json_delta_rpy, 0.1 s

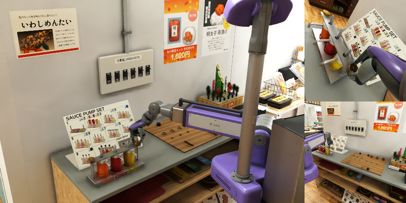R 508 431 142, -1 0 -100, 65 76 -1, 7, tips 15 28 121, 16 66 123, 6 35 84, -8 31 76, -18 31 67. Base. Camera -859 899 925, 86 -35 -36, -38 -92 0

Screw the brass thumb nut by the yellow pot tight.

{"arm": {"position": {"x": -0.3, "y": -0.4, "z": -0.1}, "rotation": {"roll": 0.0, "pitch": 0.0, "yaw": -10.5}, "grip": 0.00, "middle": {"middle_x": 0.5, "middle_y": -0.7, "middle_z": -1.5}, "ring": {"ring_x": 0.1, "ring_y": -0.4, "ring_z": -1.4}, "little": {"little_x": 0.3, "little_y": 0.1, "little_z": -1.6}}}
